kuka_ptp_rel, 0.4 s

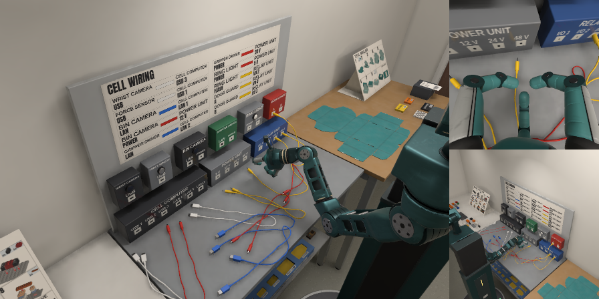R joints 115 35 93 44 -75 99, -102 -599 88, -21 -65 -73, -80 55 -26, 22, tips 0 -19 136, 17 10 136, -17 10 137. Torso joints 534. Base. Camera 787 -2 976, -58 -54 -61, -69 73 1

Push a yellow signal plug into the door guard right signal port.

PTP_REL {A1 -2.45, A2 -0.87, A3 -1.59, A4 -10.11, A5 16.50, A6 33.09}
GRIP(21.6)
